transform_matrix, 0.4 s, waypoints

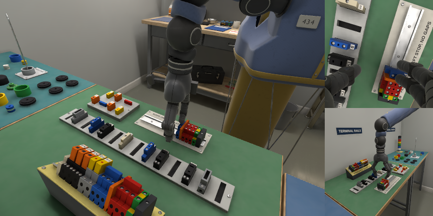R 561 -468 71, 0 0 -100, -99 10 0, 68, tips 0 -46 176, 15 45 178, -15 44 177. Camera 983 -428 418, -81 -15 -56, -22 98 5
matrix: -0.104 -0.995 -0.003 0.561 -0.995 0.104 0.004 -0.468 -0.004 0.004 -1.000 0.071; gripper: 0.068; thumb: 0.000 -0.046 0.176; index: 0.015 0.045 0.178; middle: -0.015 0.044 0.177

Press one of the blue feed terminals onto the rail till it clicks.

matrix: -0.104 -0.995 0.004 0.560 -0.995 0.104 0.001 -0.467 -0.002 -0.004 -1.000 0.053; gripper: 0.069; index: 0.015 0.044 0.178; middle: -0.015 0.044 0.178
